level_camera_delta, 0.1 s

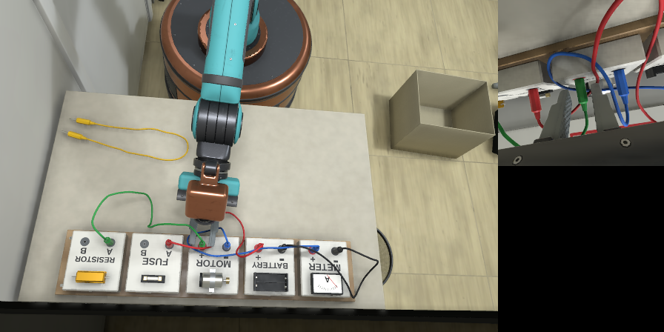R -2 725 133, -8 49 -87, 100 1 -9, 25. Camera 789, 11 92 36, 99 -12 0

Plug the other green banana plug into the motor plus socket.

R503479536498500500501
